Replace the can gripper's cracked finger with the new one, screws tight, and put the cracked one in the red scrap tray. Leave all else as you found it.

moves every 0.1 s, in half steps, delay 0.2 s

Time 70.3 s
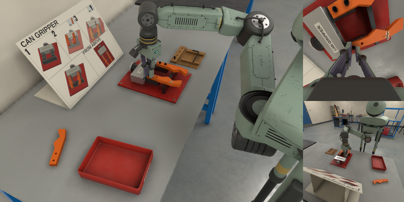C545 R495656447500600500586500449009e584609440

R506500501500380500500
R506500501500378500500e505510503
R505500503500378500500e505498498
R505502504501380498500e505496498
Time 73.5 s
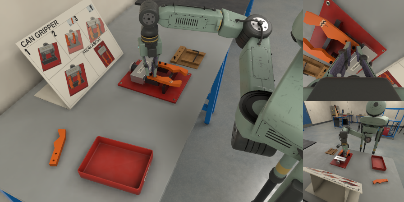C545 R496656450500600500400500501014e585606439

R504500497499622502500e506506501
R504500495500624500500
R503500493500622500500e502504501
R503500495500620500500
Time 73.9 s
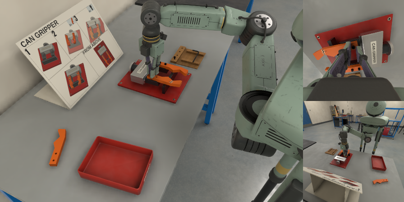C545 R497656449499600500439500579014e587605438

R501502494500622500500e499506502
R498500495500620500500
R496500494500622500500e496504503
R495500496500620500500
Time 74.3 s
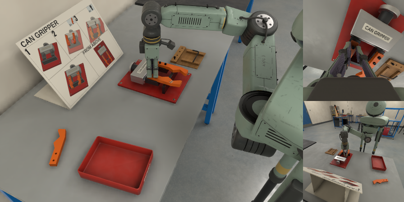C545 R498656448500600500523500597014e587605438

R495502496499620502500e496506503
R495500497500622500500
R495500497500620500500e496508505
R494500499500620500500
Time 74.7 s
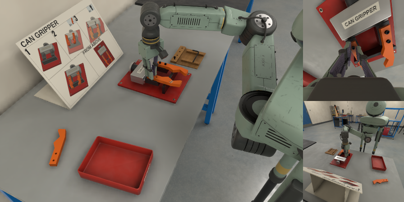C545 R496656447500600500595500532014e586605438

R493502501499620502500e496508505
R494500504500622500500
R496500505500622500500
R496500503500602500493e497500501
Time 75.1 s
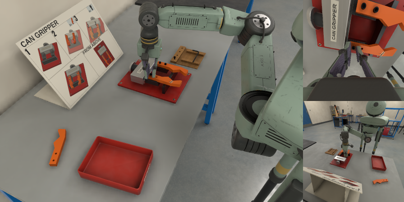C545 R495656447500600500590500455014e584605438

R500500500499522502500
R503502499500432500500
R506500496502386501500
R505500498500376500500
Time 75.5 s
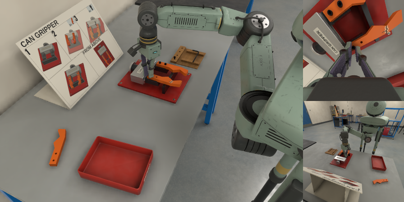C545 R495656447500600500564500423009e584608440

R507500499500376500497e499536511
R506502501500380500500e504502500
R505502503500380500500e505498498
R505502503501380498500e505496498
